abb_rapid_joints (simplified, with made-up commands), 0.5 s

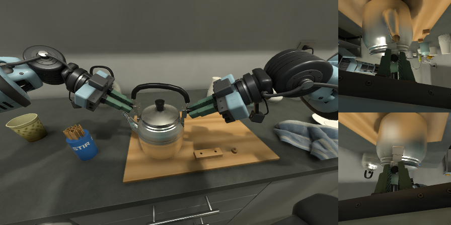R joints 148 71 -100 133 -75 47 172, 426 -165 165, 47 65 -59, -88 38 -28, 16. L joints 130 33 -94 85 -31 63 103, 508 21 163, -17 -80 -58, 89 -38 26, 16. Torso joints 442. Base. Head -15 34. Camera 179 -23 346, 80 -21 -56, -26 -97 0
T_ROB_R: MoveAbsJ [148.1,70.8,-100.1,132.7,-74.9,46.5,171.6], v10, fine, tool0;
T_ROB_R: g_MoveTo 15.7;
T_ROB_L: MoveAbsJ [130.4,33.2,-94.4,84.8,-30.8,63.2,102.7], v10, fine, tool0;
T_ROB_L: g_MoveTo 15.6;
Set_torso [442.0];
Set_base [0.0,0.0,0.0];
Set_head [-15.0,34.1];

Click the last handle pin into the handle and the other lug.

T_ROB_R: MoveAbsJ [152.7,69.4,-106.3,132.7,-74.7,43.4,171.6], v50, fine, tool0;
T_ROB_R: g_MoveTo 0.3;
T_ROB_L: MoveAbsJ [129.9,32.4,-94.3,84.9,-30.3,62.8,102.8], v20, fine, tool0;
T_ROB_L: g_MoveTo 0.0;
Set_torso [443.1];
Set_head [-15.0,34.0];
